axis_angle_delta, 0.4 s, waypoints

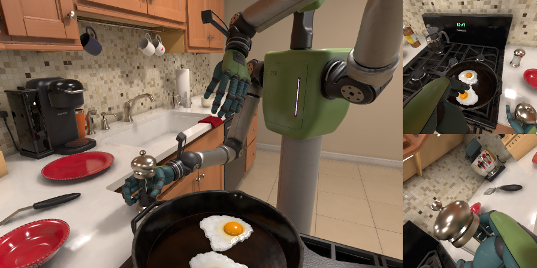R 656 67 987, 50 86 -8, 87 -50 3, 51, tips 15 14 124, 21 81 125, 4 79 126, -12 80 121, -26 83 111. L 469 114 1210, 41 -26 -87, -29 -95 15, 96, tips 15 12 123, 21 -106 124, 4 -106 126, -12 -107 122, -28 -105 102. Camera 758 624 1313, -43 -85 -30, -89 46 -3

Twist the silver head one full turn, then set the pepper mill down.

right position: -0.5 -1.1 0.2; rotation: -0.68 -0.62 0.39 0.2; gripper: 7.2; thumb: 0.0 -1.3 0.0; index: 0.0 1.2 0.0; middle: 0.0 1.4 0.0; ring: 0.0 1.4 0.0; little: -0.1 1.4 -0.5
left position: 0.0 0.0 0.1; rotation: -0.31 0.20 0.93 0.4; thumb: 0.0 0.0 0.1; index: 0.0 0.0 0.0; middle: 0.0 0.0 0.0; ring: 0.0 0.0 0.0; little: 0.0 0.0 0.0
